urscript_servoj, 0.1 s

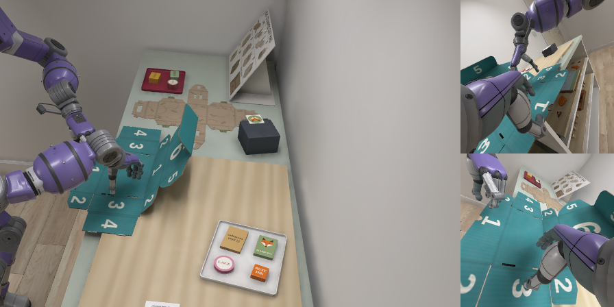R joints 78 37 -50 89 78 -71 -31, 544 -103 70, 0 -1 -100, 37 93 -1, 79, tips 15 0 124, 21 94 125, 4 94 125, -12 95 122. L joints 57 54 -64 133 23 -40 38, 399 26 52, 21 -31 -93, -65 66 -37, 29, tips 16 -16 107, 16 -77 108, 6 -43 75, -10 -41 66. Torso joints 444. Base. Camera 794 -1258 1038, 4 81 -58, 99 3 10
servoj([1.3526, 0.6418, -0.8794, 1.5560, 1.3665, -1.2403, -0.5346]) # right
rq_move(44) # right
set_thumb([0.015, 0.000, 0.124]) # right
set_index([0.021, 0.094, 0.125]) # right
set_middle([0.004, 0.094, 0.125]) # right
set_ring([-0.012, 0.095, 0.122]) # right
servoj([0.9976, 0.9440, -1.1203, 2.3212, 0.4078, -0.6944, 0.6606]) # left
rq_move(179) # left
set_thumb([0.016, -0.016, 0.107]) # left
set_index([0.016, -0.077, 0.108]) # left
set_middle([0.006, -0.043, 0.075]) # left
set_ring([-0.010, -0.041, 0.066]) # left
set_torso([0.444])
set_base([0.000, 0.000, 0.0000])

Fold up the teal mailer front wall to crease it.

servoj([1.4022, 0.5630, -0.8942, 1.4298, 1.4093, -1.2786, -0.6690]) # right
rq_move(43) # right
servoj([0.8746, 0.8454, -1.1045, 2.2785, 0.1729, -0.6943, 0.6877]) # left
rq_move(178) # left
set_ring([-0.010, -0.040, 0.066]) # left
set_base([0.000, 0.000, 0.0001])
